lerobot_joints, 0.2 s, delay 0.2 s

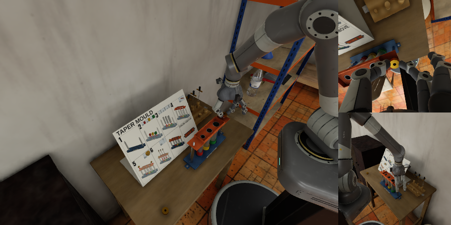R joints -36 29 -68 133 25 51 62, 396 -154 191, -4 0 -100, -72 -70 3, 19, tips 0 -22 175, 30 95 176, 0 20 178, -30 94 176. Torso joints 818. Base. Camera 380 552 822, 30 -65 -69, -91 -41 -1
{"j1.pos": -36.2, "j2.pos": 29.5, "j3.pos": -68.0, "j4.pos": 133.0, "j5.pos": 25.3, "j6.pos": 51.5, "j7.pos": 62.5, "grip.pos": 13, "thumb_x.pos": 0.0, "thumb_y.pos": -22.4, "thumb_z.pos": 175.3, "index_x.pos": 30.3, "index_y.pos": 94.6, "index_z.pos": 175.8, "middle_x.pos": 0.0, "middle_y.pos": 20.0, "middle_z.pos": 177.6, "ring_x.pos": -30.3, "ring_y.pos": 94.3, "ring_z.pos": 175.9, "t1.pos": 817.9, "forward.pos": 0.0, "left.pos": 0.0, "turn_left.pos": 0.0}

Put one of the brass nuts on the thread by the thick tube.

{"j1.pos": -38.9, "j2.pos": 41.4, "j3.pos": -77.0, "j4.pos": 131.7, "j5.pos": 34.3, "j6.pos": 65.9, "j7.pos": 96.0, "grip.pos": 3, "thumb_x.pos": 0.0, "thumb_y.pos": 4.0, "thumb_z.pos": 163.6, "index_x.pos": 30.3, "index_y.pos": 94.7, "index_z.pos": 175.8, "middle_x.pos": 0.0, "middle_y.pos": -19.6, "middle_z.pos": 156.7, "ring_x.pos": -30.3, "ring_y.pos": 94.4, "ring_z.pos": 175.8, "t1.pos": 818.1, "forward.pos": -0.2, "left.pos": 0.0, "turn_left.pos": 0.0}
